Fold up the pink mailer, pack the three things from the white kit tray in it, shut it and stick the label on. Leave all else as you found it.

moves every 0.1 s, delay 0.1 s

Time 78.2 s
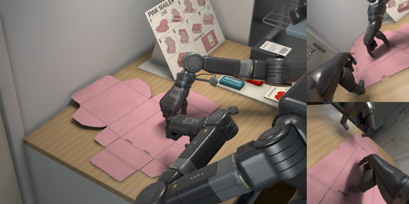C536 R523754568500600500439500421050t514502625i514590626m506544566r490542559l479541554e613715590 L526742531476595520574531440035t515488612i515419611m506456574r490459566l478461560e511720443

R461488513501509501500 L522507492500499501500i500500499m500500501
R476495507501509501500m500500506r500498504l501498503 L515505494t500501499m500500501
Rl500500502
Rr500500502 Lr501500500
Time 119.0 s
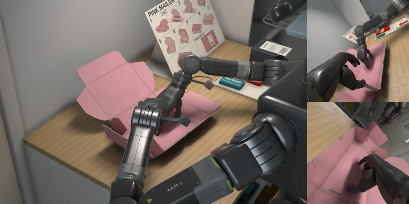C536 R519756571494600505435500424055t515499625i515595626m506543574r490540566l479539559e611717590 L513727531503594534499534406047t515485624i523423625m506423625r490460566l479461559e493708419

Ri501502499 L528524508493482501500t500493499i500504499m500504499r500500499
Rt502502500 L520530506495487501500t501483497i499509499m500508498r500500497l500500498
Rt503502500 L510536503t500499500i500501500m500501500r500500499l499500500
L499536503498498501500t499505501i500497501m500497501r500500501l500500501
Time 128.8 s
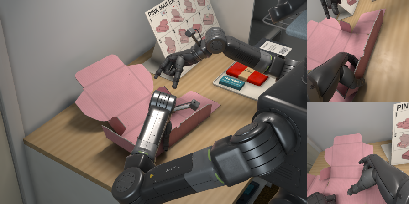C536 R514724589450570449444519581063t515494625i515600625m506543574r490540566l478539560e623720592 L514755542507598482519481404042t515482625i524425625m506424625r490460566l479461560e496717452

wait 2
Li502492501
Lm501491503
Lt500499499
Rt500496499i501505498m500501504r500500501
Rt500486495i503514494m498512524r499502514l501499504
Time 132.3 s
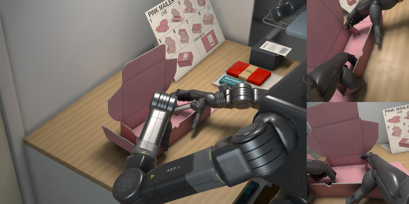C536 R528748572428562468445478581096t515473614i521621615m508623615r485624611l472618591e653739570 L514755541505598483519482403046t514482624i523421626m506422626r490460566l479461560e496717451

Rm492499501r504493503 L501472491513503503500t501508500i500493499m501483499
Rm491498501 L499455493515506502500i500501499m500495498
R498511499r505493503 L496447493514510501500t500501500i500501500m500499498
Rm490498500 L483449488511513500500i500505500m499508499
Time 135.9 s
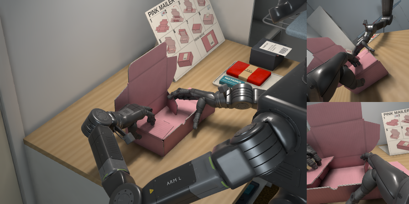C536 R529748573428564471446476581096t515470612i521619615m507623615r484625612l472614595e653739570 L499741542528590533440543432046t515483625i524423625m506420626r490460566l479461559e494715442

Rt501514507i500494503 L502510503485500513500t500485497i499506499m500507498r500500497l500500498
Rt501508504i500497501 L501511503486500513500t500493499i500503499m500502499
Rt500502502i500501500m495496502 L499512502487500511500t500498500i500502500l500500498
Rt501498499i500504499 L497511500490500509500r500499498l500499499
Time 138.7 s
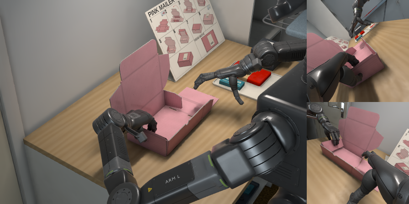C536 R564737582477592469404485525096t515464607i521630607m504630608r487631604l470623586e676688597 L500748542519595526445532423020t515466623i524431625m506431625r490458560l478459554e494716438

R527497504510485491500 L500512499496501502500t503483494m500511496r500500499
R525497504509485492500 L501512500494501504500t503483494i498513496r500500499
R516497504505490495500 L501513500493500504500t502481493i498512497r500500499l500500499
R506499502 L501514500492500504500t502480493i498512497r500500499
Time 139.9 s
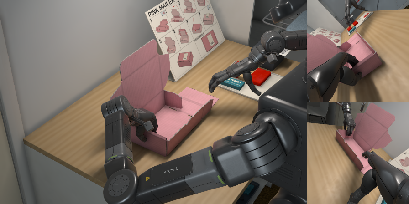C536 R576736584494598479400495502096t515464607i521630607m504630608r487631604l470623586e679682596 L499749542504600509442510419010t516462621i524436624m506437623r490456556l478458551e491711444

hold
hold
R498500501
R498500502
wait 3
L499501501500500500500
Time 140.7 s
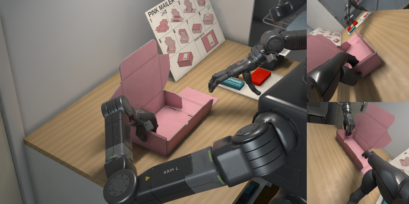C536 R576736584494598479400495502096t515464607i521630607m504630608r487631604l470623586e679683596 L499749542504600509441510419010t516462621i524436624m505437623r490456556l478458551e491711445

hold
hold
Lt504476489i498514496m500512495r500500499l500500499
hold
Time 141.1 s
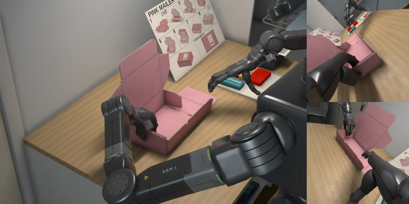C536 R575736585495598479400495502096t515464607i521630607m504630608r487631604l470623586e679682596 L499749542504600509441509420010t515461621i523435624m505436623r490457556l478458551e491711445

hold
L500499499
hold
hold
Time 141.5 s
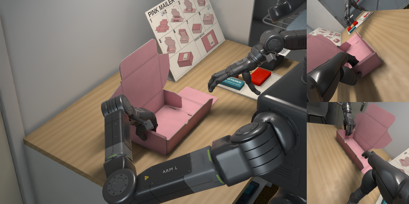C536 R575736585495598479400495502096t515464607i521630607m504630608r487631604l470623586e679682596 L499749542504600509441509420010t515460621i523435624m506436624r490457555l478458550e491711445

hold
Lt502486494i499509497m500508497
Lt500498499i500502499m500501499
L500501499t500501500i500499500m500499500
L502505497500498498500
L504506496501497497500i500501500m500501500
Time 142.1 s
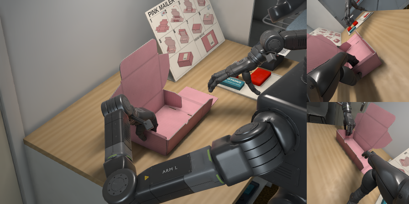C536 R575736585495598479400495502096t515464607i521630607m504630608r487631604l470623586e679682596 L499749542504600509441510419014t515462622i524433625m506434624r490457555l478458550e491711444

L505501495502496497500t500504502i500499501m500499501r500503511l501503509
L504497496504497496500t501499501i500501500m500501500r500503509l501502508
L502497496507498494500t502494499i499503499m500503499r500501505l501501504
L500499497511500492500t501494498r500499498l501499498
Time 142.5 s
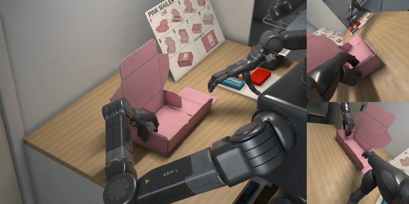C536 R575736585495598479400495502096t515464607i521630607m504630608r487631604l470623586e679682596 L501748542507599513446515417018t515465623i524431625m506432625r490460562l478461557e492712441

L499499497513500491500
L499498498514500490500t500497499i500502500r500500497l501499498
L499498498513500491500r500500497l500500498
L499501498511500492500t500496499l500500498
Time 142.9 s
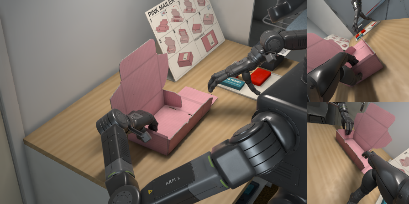C536 R575736585495598479400495502096t515464607i521630607m504630608r487631604l470623586e679682596 L501748541518594528449534421016t515464623i523432625m506433625r490459560l479460555e495717436

L499507498507500496500t500496499r500499498l500500498
L499513498503500498500t500497500m500503500l500499498
L499517497t500498500m500502500r499499499
L499521496t500493498i500505499m500505499r499500500l500499500
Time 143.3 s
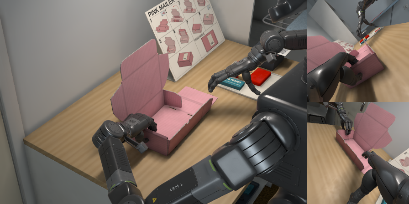C536 R575736585494598479400495502096t515464607i521630607m504630608r487631604l470623586e679682596 L501749541525589539451546426016t515464623i523432625m506433625r490458558l479459552e498721434

Lt502482493i499510497m500510496l500500501
L499520497t503473487i498515495m500515493
L499519497m499513494r500500498l500500499
L500518497495500499500i498512496m499512495r500499497
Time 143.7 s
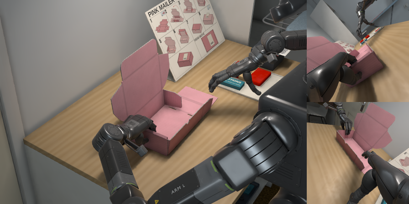C536 R576736585494598479400495502096t515464607i521630607m504630608r487631604l470623586e679682596 L500750541523588541451547427008t516460622i523437624m506437624r489457561l478459553e499722433

L500517498492500500500r500500497
L500516498490500502500t503477489i499512496r500500498
L500516498489500502500m500512495
L500516498488500503500
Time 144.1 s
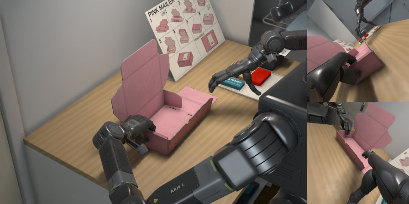C536 R576736585494598479400495502096t515464607i521630607m504630608r487631604l470623586e679683596 L500750541521590538449543425004t516457621i523437624m506438624r489455561l478459552e498720433

L501516498488500503500
L501517498488500503500e493492508
L500517498487500503500t503478489i498513496r500501499l500499499
L500517498487500503500
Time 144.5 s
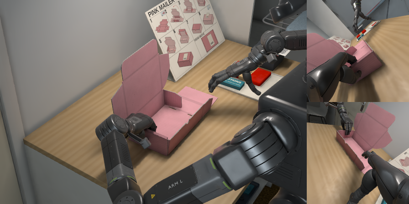C536 R576736585494598479400495502096t515464607i521630607m504630608r487631604l470623586e679683596 L500750540514594530448533421004t516456621i524437624m507437624r489455559l478459551e496717435

L500517498486500503500r500501499
L500518497488500502500
Lt503477488i498514495m498514494r500501499
L499519496493501499500
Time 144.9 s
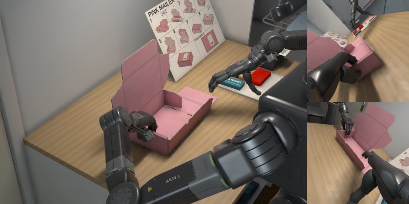C536 R576736585494598479400495502096t515464607i521630607m504630608r487631604l470623586e679683596 L500749541509597521447522418004t516456622i524438624m507438624r489456557l478458550e493714437

hold
L499519496
hold
hold
L500519496493500499500t502479489i498512496m500512495r500501499
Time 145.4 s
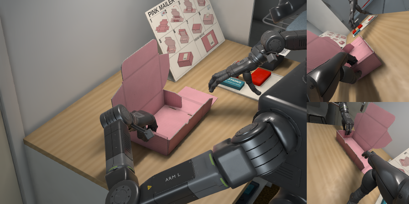C536 R576736585494598479400495502096t515464607i521630607m504630608r487631604l470623586e679683596 L500749541508598520446521419003t516457622i524438624m505438624r490456556l478458550e493714438

L500519497492500500500t501485494i498508498m500509497
L500520497491500501500t501490496i498506499m500506498
R498500500 L500520497491500501500t500493498i499504499m500504499
Lt500496499i500502500m500503500
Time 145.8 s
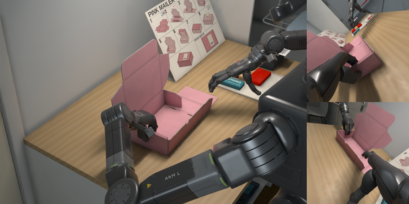C536 R576736585494598479400495502096t515464607i521630607m504630608r487631604l470623586e679683596 L500749541506598517446517418004t516458622i523438625m506439624r490457555l478458550e492713439

L500521496t499498500i500501500m500502500r500500501
Lt499499500m500501500l501501501
Lt499501500i499500500m500500499r500500503l501501502
Lt499501500i500499500r500501504l501501503
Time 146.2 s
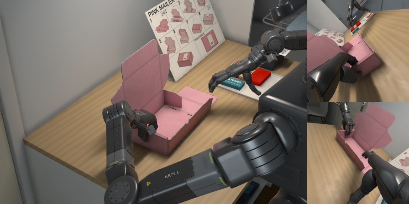C536 R576736585494598479400495502096t515464607i521630607m504630608r487631604l470623586e679683596 L500749541505599515445515418006t516459623i523438625m506438625r490457554l478458550e492712440

Lt499502500m500499500r500501505l501501503
Lm500500501r500501506l501501503
Lt500498500i500502500m500502500
L500521496t500506501i500504500m500503500r500501509l500501504
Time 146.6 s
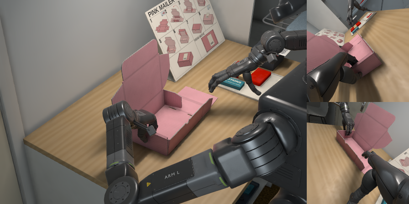C536 R576736584494598479400495502096t515464607i521630607m504630608r487631604l470623586e679683596 L500749541504599515446515417010t515461623i523436625m506436625r490459556l478460554e492712440

Lm500504500r500501509
Lt500505501i500502500m500501500r499500511l500501505
L500522496t500495499i500503499m500502499r499499507l501500502
L500523496492500499500t500490498i499505499m500504498r500498503l501499499
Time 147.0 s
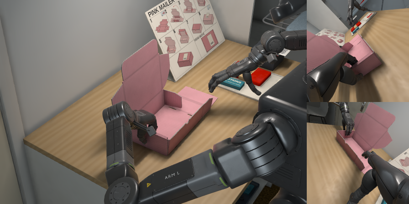C536 R576736584494598479400495502096t515464607i521630607m504630608r487631604l470623586e679683596 L500749541504599516446516417014t515466624i524437626m506437626r490462560l478461558e492712439

L501524497t501489497i499506498m500505498r500498500l501499497
L500526496491501499500t500505501i500503500m500503500r500499501l501500500
L500526496490501499500i500504500m500504500r499498506l500501503
L500526495489500500500t499508502r499498508l500501503
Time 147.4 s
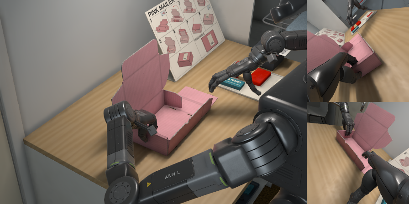C536 R576736584494598479400495502096t515464607i521630607m504630608r487631604l470623586e679683596 L500749541503599515446514417007t516460623i524438626m507438625r490460558l479460557e492712440

L500526495488500501500t500503500m500504499r500499511
L500526495488500501500i499504499r500497509
Lt500499500i499505498m499505499r500499512
L499527494491501498500r499497511
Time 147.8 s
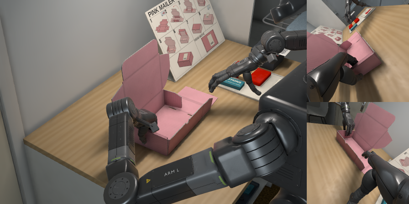C536 R576736584494598479400495502096t515464607i521630607m504630608r487631604l470623586e679683596 L500749541499600509446508416013t515467624i524438626m507438626r490460560l478461559e491711442

L499526494i499505498m499505498
Lr499497512
Li499506498r499497513
Lm500506498
Li499507498r499497513
R494500501499502500500t500504504i500495504m500496504r500496504l501496505 Lr500496514
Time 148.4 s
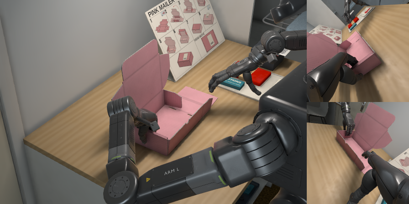C536 R576736584494598479400495502096t515464607i521630607m504630608r487631604l470623586e679683596 L500749541499600509446507416012t515466625i524439626m506439626r490461561l478461560e491711443

R484499500495507501500t500505505i500494505m500495505r500495505l502495506 Lm500507497r500497513
R474498499490512501500m500495505 Lr500497514
R468498498488515501500t500503503i500495504m500494504r500495504 Li499508498r499497514
R467498498488516501500t500503502m500495503r500495504 Li499508498r499496515
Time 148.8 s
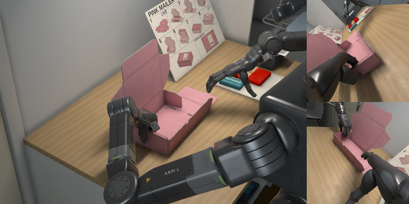C536 R570735584491595471401494514096t515468611i521624612m504625613r487626609l472618591e674688598 L500749541499600509446507416012t515466625i524439626m507439626r491461563l478461560e491711443

R468498498488516502500t500503502m500497502 L499527494i499509497m499508496
R469498499487516502500m500499500
R469498499488515502500t500503502i500497502m500498501 Lr499495515
R469499498488515501500t500501500i500500501m500500501 Li498509497r499494515
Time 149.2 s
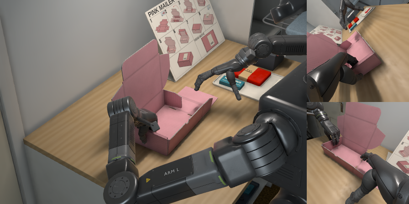C536 R559734582482590460406496533096t515472614i521621614m504621616r487622612l472618592e668694599 L500749541499600509446507416012t515466625i525439626m506439626r490462564l478461560e491711442

R469499498488516501500t500503501i500498501m500499501 Lm499508496
R469498498488516502500t500499499i500501499m500501499 Li497509496m499509496
R469498498488516502500m500500499 Li498510496r499493515
R469499497487515502500 Li498510496r498493515
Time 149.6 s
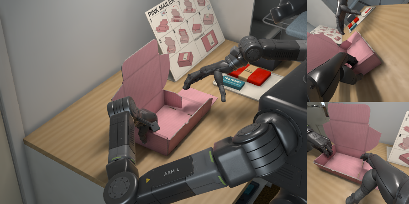C536 R547733580471582451415501553096t515474615i521619615m504621616r487622612l472618592e659702600 L500749541499600509446507416012t515466625i524439626m506439626r491461564l479461560e491711442

R469500497487515502500
R471502498489514502500 Li498511496m500510495r498493515
R477509498492512502500
R485517498496508503500
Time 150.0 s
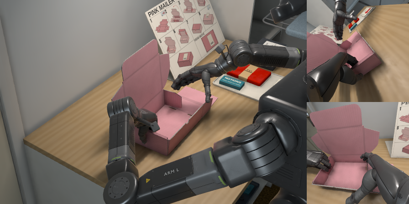C536 R535732579458572445427510568096t515473614i521621614m504621616r487621612l472618592e650710598 L500749541499600509446507416012t515466625i524439626m506439626r490461565l478461560e491711442

R493523499500504505500 Li498512496
R498524499502501506500 Lm500511495
R500521500503500506500
R501518500503500505500e510506494 Li498513496r499494515
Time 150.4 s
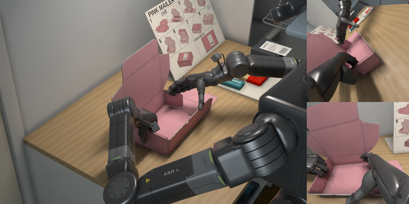C536 R531739578449568447432506573096t515473614i521621614m504621616r489621613l472618591e650716595 L500749541499600510446507416012t515466625i524439626m507439626r490460565l479461560e491711442

R500518500503500504500r497501499
R500516500502500503500r496502499 Lm498512494
R499515500501500504500l501496504 Li498513495
R499514500501500503500r495503499l501495505
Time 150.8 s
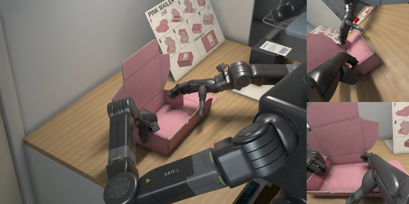C536 R532744578444567451432496573096t515473614i521621614m504621615r492620613l471621588e653719592 L500749541499600510446507416011t515466625i524439626m507439626r490460565l478461560e491711442

R498511500499500501500
R498509500r494504498l501494506 Li497513495
Rr493504498l501493507 Lm499512494
Li497514495
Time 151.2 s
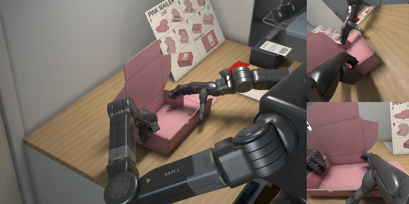C536 R532745578440566454432490573096t515473614i521621614m504621615r492620613l471621588e655721590 L500749541499600509446507416011t515466625i524440626m506439626r490460565l478461560e491711443

Rr492505497l502492508 Lm500513494r500494515
Li498514494m500513493
Rr491507496l502492507
R497500501r490508496l502491508
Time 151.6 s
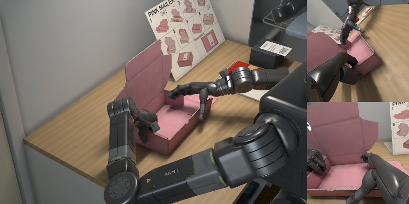C536 R532745578440566454432490573096t515473614i521621614m504621615r492618614l471620589e655721590 L500749541499600509446507416011t515466625i523440626m507440625r491460565l479461560e491711443

R498490502r490509495 Lt500501500m499512494
R499480504r489509495l503490508 L499520495492500497500t500505500i498508496m499507495
R500473505t501498499i500502499m500502499r490512492l504492507 L500512497493500496500t500501500i498511495m499510494
R507476506502496499500t501494495i500507494m500508494r491515489l504497503 L501503500494500495500t500505500i498505496m500504495r497495515
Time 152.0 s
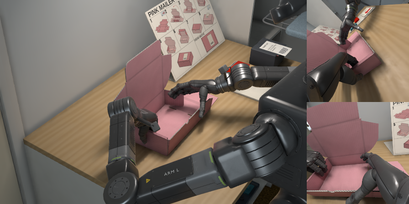C536 R532742578442566452432493573096t515473614i521621614m504621615r487618614l467618591e654719592 L500749541499600509446507416012t515467625i524440625m506440625r492460565l479461560e491711442

R516484507507492497500t501492493i500509493m500509493r492522482l505498501 L502494502495500496500t500502500i499504497
R523492509510488496500t500494494r492522481l507499500 L502484503495500498500t500506500i499498499m501497498r498495511
R526496508511487495500r496516485l507501498 L503473503494500501500t500509500i500491500m500491500r499497507
R527498506511486495500r506498502l500507493 L507468510496500505500t500513500i501482502m500482503r500502497
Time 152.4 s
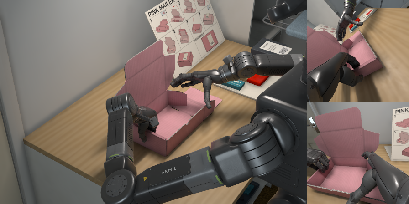C536 R537736581449571451425491565096t515465607i521629608m504629609r480636600l471615594e658709597 L501746542502600506447506415014t515472625i522443622m506442621r489456579l479461560e490710444

R527498504511486495500r508493507l498507492 L512473517500500509500i501483503m500484504r501504490
R526498505511485495500r506492508 L516489524503500509500i501489502r501504489
R525498505511485495500l499504495 L516507526504500508500e504501521
R525499505511485495500 L515522523503500505500
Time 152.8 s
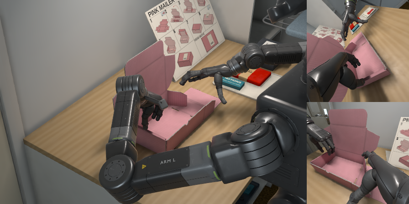C536 R548736583463581454413487547096t515464606i521630607m504630608r487633603l471621589e665697599 L504737549493600505447500415045t515484625i523424625m506424625r489458572l479461560e489705452

R525499504511486495500 L512532517r500500498
R526499504511486495500l499503496 L507536509r500500498
R525499504511485495500 L503536503r500500498
R525499504511485495500 L500529499
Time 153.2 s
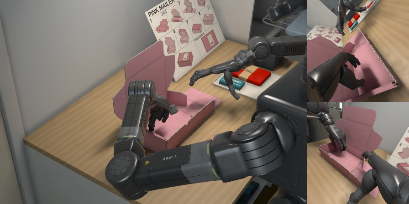C536 R559736586477589461405488527096t515464606i521630607m504630608r487631604l470623586e671690599 L509748557488599507447500415047t515485625i523422625m506423625r490459568l479461560e492710458

R525499504511485495500 L500522498r500501499
R526499504511486495500 L500515499r500501499
R526499504511486495500 L500515499
R518499503509489496500 L499516497
